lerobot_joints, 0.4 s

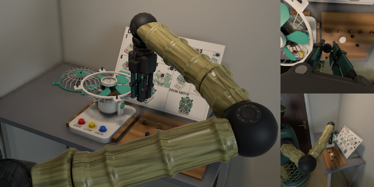R joints 136 67 64 117 -67 -98 -108, 586 -360 979, 0 0 -100, -41 -91 0, 25. Torso joints 430. Camera -397 -619 1543, 84 22 -49, 28 -96 4
{"j1.pos": 136.4, "j2.pos": 67.0, "j3.pos": 63.6, "j4.pos": 117.4, "j5.pos": -67.1, "j6.pos": -97.6, "j7.pos": -108.2, "grip.pos": 22, "t1.pos": 429.8}

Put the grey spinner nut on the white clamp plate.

{"j1.pos": 136.7, "j2.pos": 62.5, "j3.pos": 66.8, "j4.pos": 113.9, "j5.pos": -63.7, "j6.pos": -99.4, "j7.pos": -115.6, "grip.pos": 14, "t1.pos": 429.6}
